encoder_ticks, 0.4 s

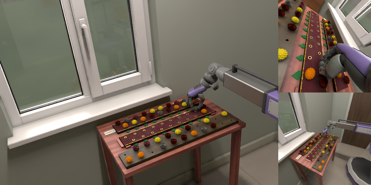R joints -13 91 226 33 -74 -66, 756 266 40, 0 0 -100, 28 96 0, 20, tips 14 28 122, 24 63 123, 6 64 123, -8 29 64, -17 31 56. Torso joints 468. Camera -427 711 804, 88 -11 -46, -19 -97 -12
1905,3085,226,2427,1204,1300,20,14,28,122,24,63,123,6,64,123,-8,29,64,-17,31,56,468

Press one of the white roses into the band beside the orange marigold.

1905,3076,226,2428,1212,1295,5,17,49,115,23,52,120,6,54,119,-8,29,63,-16,31,57,468
